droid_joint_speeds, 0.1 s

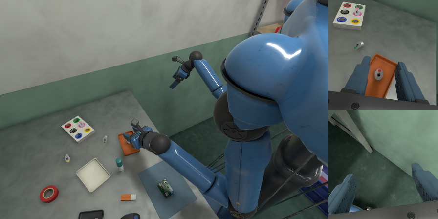R joints 13 10 107 17 -92 144, 571 -260 82, 46 20 -87, 45 -89 3, 94. L joints 8 -25 134 15 -52 164, 457 221 118, 84 -9 -53, -11 -99 0, 44. Torso joints 650. Base. Camera 54 523 780, 41 -56 -72, -77 -63 5

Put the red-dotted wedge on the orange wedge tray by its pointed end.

[0.00, 0.00, 0.00, 0.00, 0.00, 0.00, 0.00, 0.02, -0.02, 0.03, 0.02, -0.02, -0.02, 0.53, 0.000, 0.000, 0.000, 0.00]
